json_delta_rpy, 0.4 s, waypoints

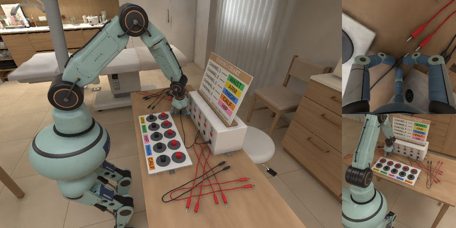R 488 144 5, 14 32 -94, 98 7 17, 20, tips 0 -18 132, 16 9 132, -16 9 133. Base. Camera 232 -704 612, 18 80 -57, 97 -24 -2

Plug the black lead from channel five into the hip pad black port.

{"arm": {"position": {"x": 0.1, "y": 0.2, "z": -4.5}, "rotation": {"roll": 0.1, "pitch": -0.1, "yaw": 0.0}, "grip": 0.15, "thumb": {"thumb_x": 0.0, "thumb_y": -0.2, "thumb_z": 0.1}, "index": {"index_x": 0.2, "index_y": 0.2, "index_z": 0.3}, "middle": {"middle_x": -0.3, "middle_y": 0.1, "middle_z": 0.2}}, "base": {"forward": 0.1, "left": 0.0, "turn_left": 0.0}}
